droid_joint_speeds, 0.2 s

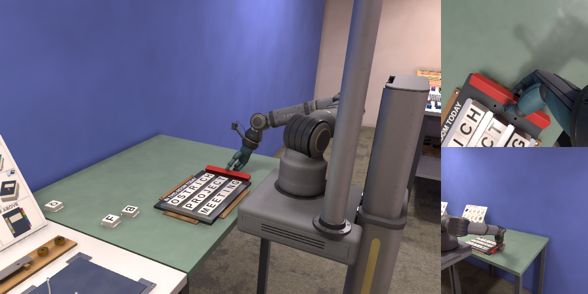R joints 112 79 73 120 109 -52 -77, 369 -172 29, 36 77 -53, 2 -58 -82, 15, tips 13 20 105, 13 57 105, 6 38 54. Torso joints 555. Base. Camera -151 935 587, 42 -83 -35, -89 -46 3

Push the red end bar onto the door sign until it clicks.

[0.01, 0.01, 0.02, -0.04, 0.03, -0.03, -0.04, 0.76, 0.000, 0.000, 0.000, -0.001, 0.013, -0.002, 0.000, -0.004, 0.018, 0.000, 0.000, 0.000, 0.00]
